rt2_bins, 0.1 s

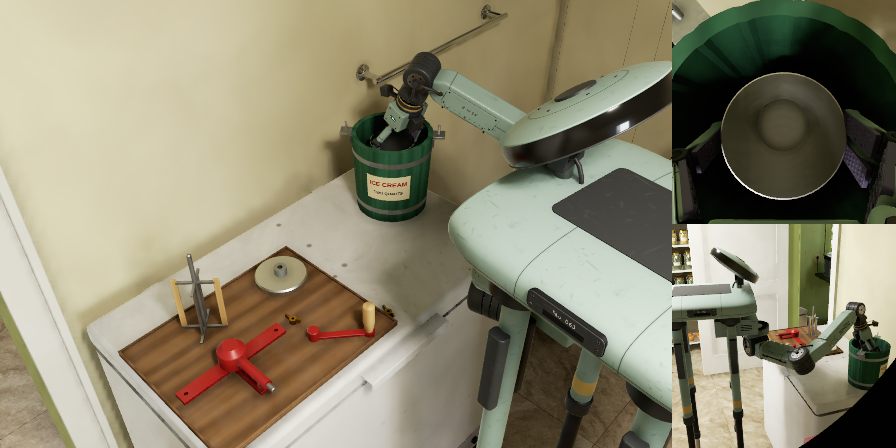R 763 -175 172, 38 2 -92, 8 -100 1, 109. Base. Camera -339 749 1067, 65 -44 -62, -59 -81 -4

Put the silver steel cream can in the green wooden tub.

0 128 128 127 128 128 128 0 128 128 128
